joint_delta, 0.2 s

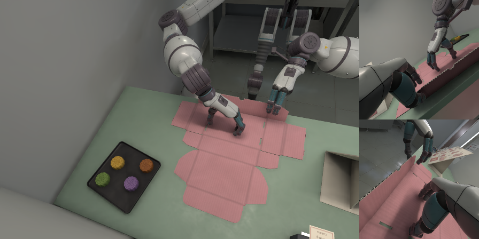R joints 92 47 -60 89 94 -69 -54, 798 -196 905, 17 -3 -99, 9 100 -2, 90, tips 21 3 153, 30 113 154, 6 113 155. L joints 83 35 -69 128 7 -84 68, 687 -23 943, 42 -8 -90, -89 17 -43, 29, tips 22 -35 153, 30 -85 155, 6 -85 155. Torso joints 413. Base. Camera 1261 -119 1654, -49 -29 -82, -32 94 -14

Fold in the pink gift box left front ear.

R502496490498486495504501t500500500i502501500m500500500 L508544515493587563458510t499507501i500497500m500498500 T501 B500500500
